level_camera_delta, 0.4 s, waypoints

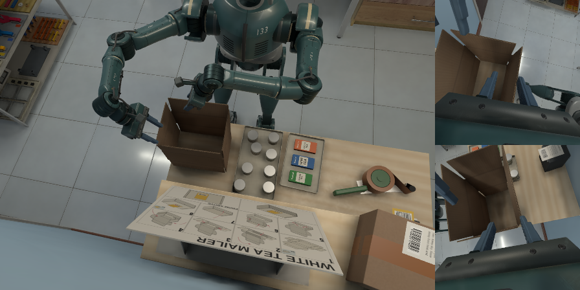R -278 913 406, 52 85 -9, -20 1 -98, 52. L -168 912 524, -50 86 8, 19 1 98, 42. Base. Camera 1228, -6 93 36, 100 7 0

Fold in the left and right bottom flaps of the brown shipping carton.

R474505539499500496543 L606505438502497503538 B500500500
